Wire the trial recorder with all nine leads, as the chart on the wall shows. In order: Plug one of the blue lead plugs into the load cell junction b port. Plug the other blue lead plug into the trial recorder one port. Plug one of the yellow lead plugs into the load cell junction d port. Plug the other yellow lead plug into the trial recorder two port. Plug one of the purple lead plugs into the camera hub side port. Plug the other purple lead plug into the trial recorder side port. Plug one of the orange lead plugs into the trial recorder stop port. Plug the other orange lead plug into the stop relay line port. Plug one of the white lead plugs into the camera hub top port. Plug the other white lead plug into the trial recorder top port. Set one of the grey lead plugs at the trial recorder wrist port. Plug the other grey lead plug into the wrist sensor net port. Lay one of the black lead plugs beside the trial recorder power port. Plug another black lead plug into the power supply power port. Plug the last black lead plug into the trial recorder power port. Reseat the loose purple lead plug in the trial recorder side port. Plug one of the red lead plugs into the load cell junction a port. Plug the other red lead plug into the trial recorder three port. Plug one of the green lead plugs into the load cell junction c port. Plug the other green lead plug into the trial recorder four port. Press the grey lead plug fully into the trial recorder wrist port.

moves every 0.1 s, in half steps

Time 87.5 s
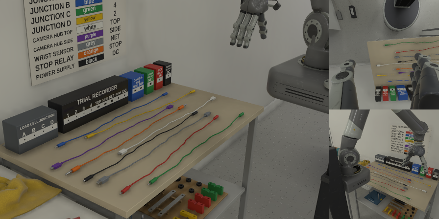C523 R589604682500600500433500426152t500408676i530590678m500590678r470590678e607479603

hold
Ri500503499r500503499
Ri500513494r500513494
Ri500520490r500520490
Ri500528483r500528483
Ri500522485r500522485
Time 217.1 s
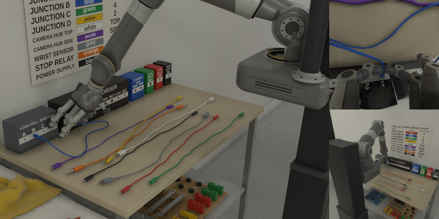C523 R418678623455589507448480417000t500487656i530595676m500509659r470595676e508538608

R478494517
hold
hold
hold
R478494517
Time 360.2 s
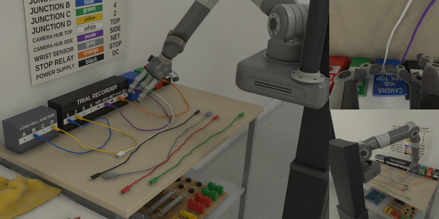C523 R482676718456587522449496414009t500481658i530594676m500513661r470596675e566538672

Rt500513492i500499501m500479486r500497501
Rr500498501
Rt500513493m500480487
Rt500514492m500478485
Rt500515491i500501499m500476484
Rt500517490m500474482
hold
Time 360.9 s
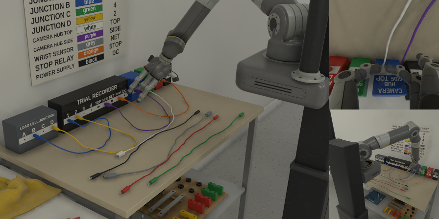C523 R482676718456587522449496414009t500481658i530594676m500513661r470595676e567538672

R498500501
R495500504t500513493m500480487
Rt500504498m500492496r500499500
R497500503t500499500m500501500r500499500
Rt500497500m500502500r500500501
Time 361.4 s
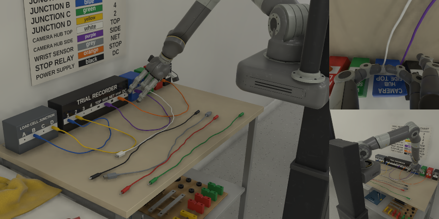C523 R482676718456587522449496414009t500481659i530595676m500513662r470595676e567539673

Rt500496500m500504500r500500501
Rt500495500m500505500r500499500
Rt500497500i500514493m500507500r500512493
Rt500500499i500517491m500504499r500517491
Ri500517490r500526483
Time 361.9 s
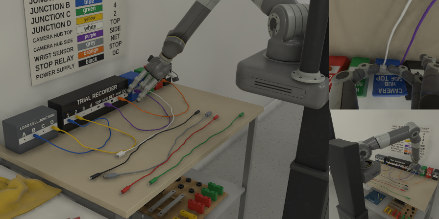C523 R482676718456587522450496414020t500476658i530605671m500520661r470605671e567539673

R507490496i500516489r500519486
R516478488t500498500i500513490m500503499
R515468463500490500500t500496500i500510492m500504499
R511464433500478500500m500504500r500503497
R504470412500468500500r500503497
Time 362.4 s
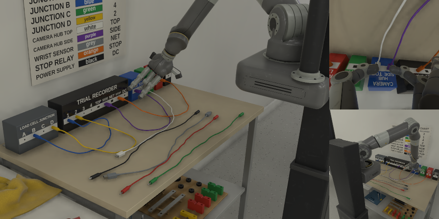C523 R484671712455587520454496411025t500475658i530623659m500523660r470620661e570531670

R496482400500462500500
R491490394497462500500i500501499r500503497
R487494393497464500500
R485498394498464501500r500503497
R482498391498464501500r500504497
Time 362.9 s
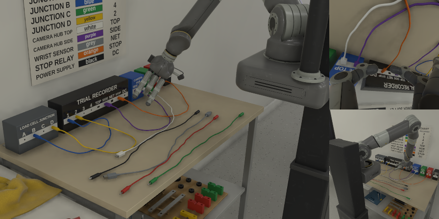C523 R482666682450587502489496401028t500473657i530625657m500524660r470617664e576528671

R485502394497464500500
R483502395497464500500
R485502397498466501500r500505496
R482504394498466501500r500505496
R479506394497466500500r500504496
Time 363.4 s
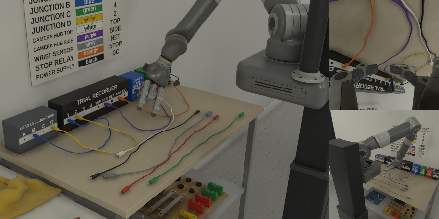C523 R479667656452587487519496402028t500473657i530625657m500524660r470621660e574532672

R483508398499466498500
R483506398499466498500r500503497
R481506395497466500500r500503497
R482510394497466500500e464540502
R482512397498466501500e458540497
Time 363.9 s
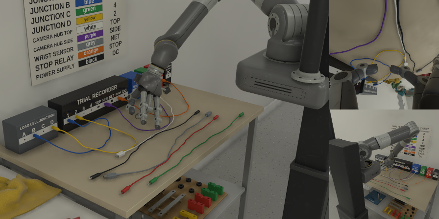C523 R473669624461587470553494415028t500473657i530625657m500524660r470621660e566540672

R482512399500466500500e452542494
R480514398499464498500r500503497e447546490
R480518404499466498500e447544488
R484522414500468500500
R488522437498478501500r500503497
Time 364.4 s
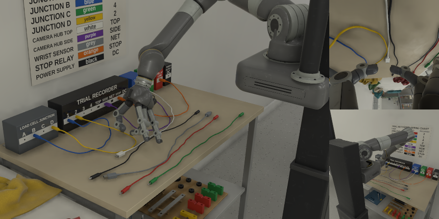C523 R469674597473587458577494437028t500473657i530625657m500524660r470620661e551551669

R493520461
R500512484500498500500r500503497
R500502497r500503497
Rr500503497
Rr500503497
hold
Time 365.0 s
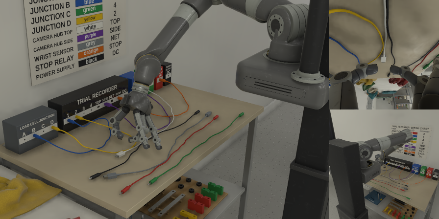C523 R468676592474587457580494440028t500473657i530625657m500524660r470616664e547554667

Rr500505496
hold
hold
R493504492r500505496
R486508481r500505496
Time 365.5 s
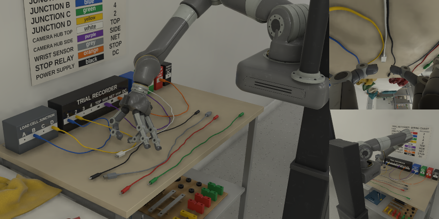C523 R467677590474587457580494440028t500473657i530625657m500524660r470622660e546554667

R477514467
R471518457
R467520452500498500500
R468520457r500502498
R477526467
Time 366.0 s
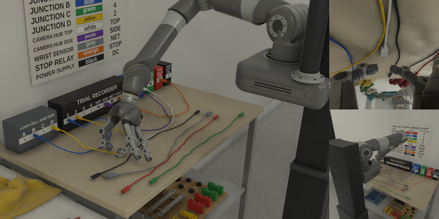C523 R459682579475587457580494441028t500473657i530625657m500524660r470623659e535558659

R487530479
R495524491r500503497
R498516501
R508508509
R514502517
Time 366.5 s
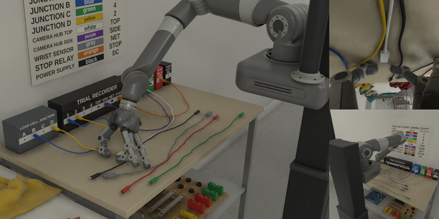C523 R459687578475587457580494441028t500473657i530625656m500524660r470623659e532562657

R518500524
R519500526e528504523
R519500526e529508525
R520500523e525498520
R520500523e523494517
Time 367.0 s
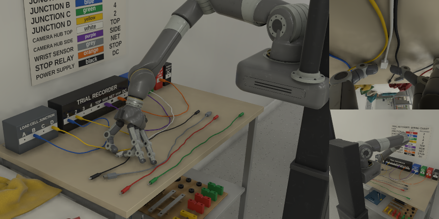C523 R464687585475587457580494441028t500473657i530625656m500524660r470623659e538562662

R520502523e522498516
R518500524e520498514
R515500521
R509502511
Ri500499501
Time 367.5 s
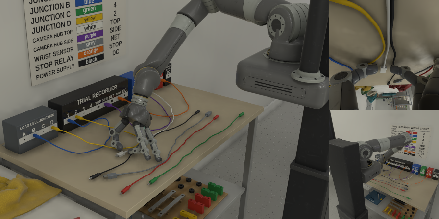C523 R468687590475587457580494441028t500473657i530625656m500524660r470623659e543562666

hold
Rt500500501
hold
hold
R500504500
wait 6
R501504502i500499502
Rt500504501i500499501m500496500r500502498
Rt500505500i500499501m500495500
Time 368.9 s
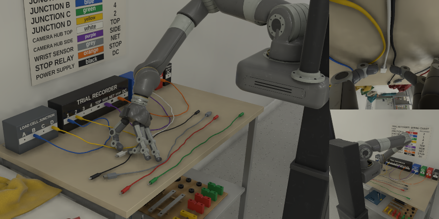C523 R468687590475587457580494441025t500475658i530625657m500523660r470622659e543562666

R503504500m500495500
Rt500504500m500495500
Rm500495500
Rt500503500m500495500
Rt500504500m500495500
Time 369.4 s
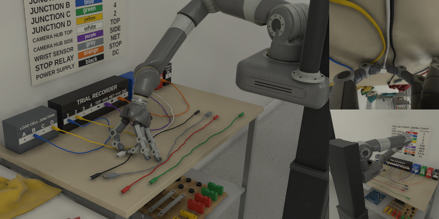C523 R468687590475587457580493440013t500479658i530624658m500515660r470622660e543562666

Rt500504500m500495500
Rt500504500m500495500
Rt500500499m500499499
Rt500504498i500499501m500493496r500502498
Rt500507496i500495504m500487493r500498502
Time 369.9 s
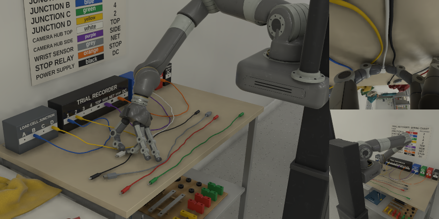C523 R468687590475587457580493440009t500481658i530624658m500513661r470621660e543562666

Rt500510495i500491507m500484491r500494505
R500500500r500492506
R498496501r500491506
R496494501i500492506r500493505
R497490500i500492506m500484491r500492505
